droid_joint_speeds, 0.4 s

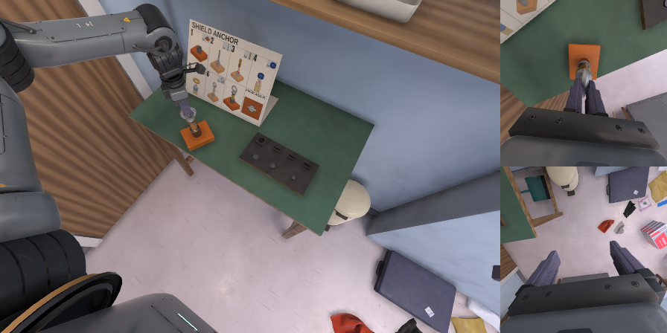R joints -26 130 18 106 -65 30 -53, 448 -437 333, 1 1 -100, 1 -100 -1, 94. L joints 114 60 -132 85 -71 13 -104, 494 490 191, 0 0 -100, -59 -81 0, 12. Torso joints 560. Base. Head 33 66. Camera 210 32 770, 34 22 -91, 54 -84 0

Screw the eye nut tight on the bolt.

[0.00, 0.00, 0.00, 0.00, 0.00, 0.00, 0.00, 0.00, -0.02, 0.01, 0.03, 0.00, -0.02, 0.00, -1.34, 0.32, -0.001, 0.000, 0.000, 0.000, 0.00, 0.00]
